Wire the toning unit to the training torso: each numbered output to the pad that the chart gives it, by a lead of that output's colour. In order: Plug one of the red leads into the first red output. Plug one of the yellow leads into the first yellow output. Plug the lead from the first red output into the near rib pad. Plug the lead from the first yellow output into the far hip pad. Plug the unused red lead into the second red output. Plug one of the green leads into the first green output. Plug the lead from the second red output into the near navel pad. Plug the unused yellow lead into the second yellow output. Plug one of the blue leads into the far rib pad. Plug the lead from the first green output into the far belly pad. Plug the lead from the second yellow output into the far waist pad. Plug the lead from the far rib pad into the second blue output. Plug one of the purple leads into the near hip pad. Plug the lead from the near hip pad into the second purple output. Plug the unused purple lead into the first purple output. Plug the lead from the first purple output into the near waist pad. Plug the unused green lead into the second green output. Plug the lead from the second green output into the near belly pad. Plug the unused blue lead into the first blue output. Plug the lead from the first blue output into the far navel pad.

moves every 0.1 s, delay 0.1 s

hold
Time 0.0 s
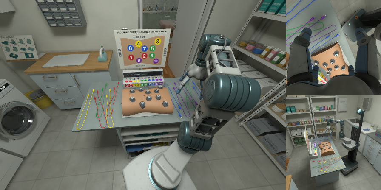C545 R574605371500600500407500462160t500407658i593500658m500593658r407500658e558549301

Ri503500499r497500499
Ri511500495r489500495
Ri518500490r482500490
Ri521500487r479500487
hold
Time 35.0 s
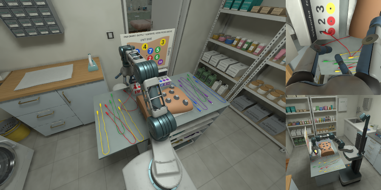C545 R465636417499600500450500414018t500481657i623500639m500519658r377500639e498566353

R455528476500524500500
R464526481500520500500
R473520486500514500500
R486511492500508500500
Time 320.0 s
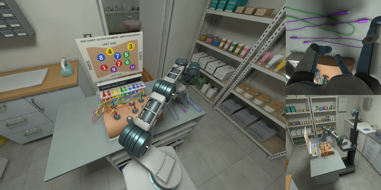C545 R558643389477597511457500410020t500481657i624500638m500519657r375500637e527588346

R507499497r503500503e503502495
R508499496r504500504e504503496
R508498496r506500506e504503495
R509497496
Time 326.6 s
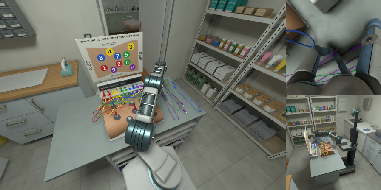C545 R534665429500600500584500554006t500488657i619500643m500513657r381500643e514589360

R509470497500506500500
R519470494499513500500
R533483489499522500500
R543498485498529500500
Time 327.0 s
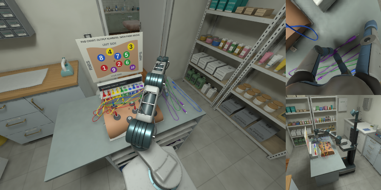C545 R540653428500600500591500542006t500488657i615500646m500513657r385500646e518584359

R549506483498532500500e524506498
R550507483498533500500e526509500
R550507483498533500500e526508501
R549507484498532500500e528508500
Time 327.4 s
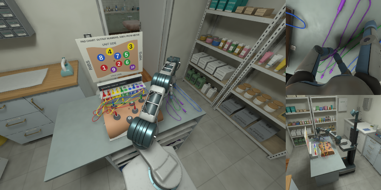C545 R561655420499600497600500495006t500488657i614500646m500513657r386500646e529587359

R550507483498532500500e530510500
R549507483498532500500
R549505484498533500500e534508500
R549506483498533501500e539503498
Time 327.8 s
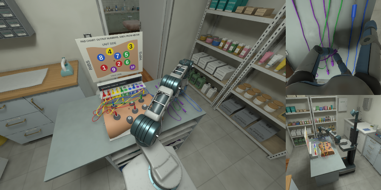C545 R582657413497600495586500449006t500488657i614500646m500513657r386500646e543591359

R550507483499532502500e544501493
R548507484500531501500
R542510485500528501500
R534512489500522501500
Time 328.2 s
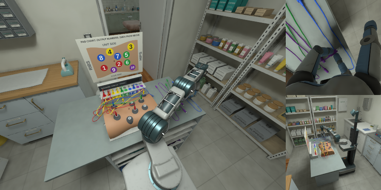C545 R602661406493600495553500415006t500488657i614500646m500513657r386500646e560591356

R525514496500513501500
R516514502
R510509504
R507504503
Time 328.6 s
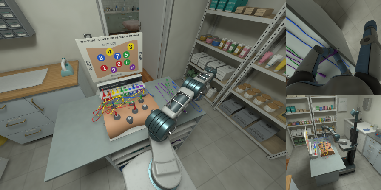C545 R612667405491599496538500408006t500488657i614500646m500513657r386500646e568594356

R505502502
R504502502
R502503502
R501503501
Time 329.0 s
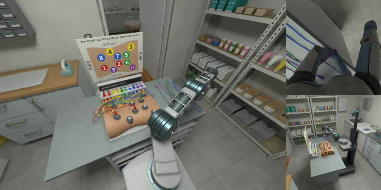C545 R614668406491600496538500408006t500488657i614500646m500513657r386500646e570595357

R500503500
R499505500
R499506500
R499506500
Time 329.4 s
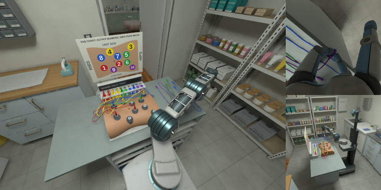C545 R614669406491600497538500408006t500488657i614500646m500513657r386500646e570596357

R498506499
R497505499
R494503498
R491501497
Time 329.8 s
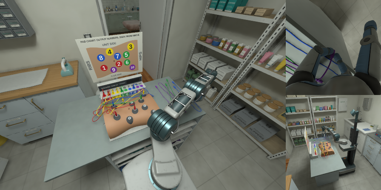C545 R614671406491600496538500408006t500488657i614500646m500514658r386500646e570596357

R492500497
hold
hold
R493500498t500508496i499500500m500488494r501500500
R494500498t500514491i498500501m500478487r502500501
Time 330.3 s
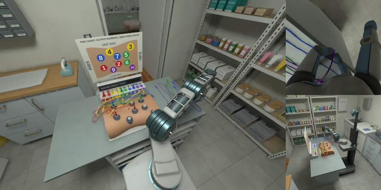C545 R613671405492600497538500407007t500487658i614500646m500514658r386500646e568596357

R500497501t500516491i496500503m500477486r504500503
R505491503499500500500t500516491i493500505m500476485r507500505
R507476503502500496500i493500505m500475484r507500505e497498500
R502464500503498493500t500513493m500478487e479492497
